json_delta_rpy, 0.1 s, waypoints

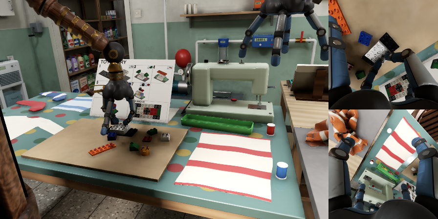R 646 -362 1103, 0 0 -100, 0 100 0, 195, tips 0 -110 179, 109 0 179, 0 109 179, -109 0 179. L 580 219 816, -2 1 -100, -23 97 1, 19, tips 0 19 175, 141 0 162, 0 -20 177, -145 0 158. Camera -168 -441 1225, 81 48 -35, 49 -87 -5

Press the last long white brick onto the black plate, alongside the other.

{"right": {"position": {"x": 1.5, "y": -0.4, "z": -1.1}, "rotation": {"roll": 0.1, "pitch": 0.1, "yaw": 0.0}, "thumb": {"thumb_x": 0.0, "thumb_y": 0.1, "thumb_z": 0.0}}, "left": {"position": {"x": -1.6, "y": -2.0, "z": -13.2}, "rotation": {"roll": -0.5, "pitch": 0.0, "yaw": -0.2}, "grip": 0.15, "thumb": {"thumb_x": 0.0, "thumb_y": 7.6, "thumb_z": 5.7}, "index": {"index_x": 1.6, "index_y": 0.0, "index_z": -1.8}, "middle": {"middle_x": -0.2, "middle_y": -3.6, "middle_z": 2.4}, "ring": {"ring_x": 0.1, "ring_y": 0.0, "ring_z": -0.6}}}
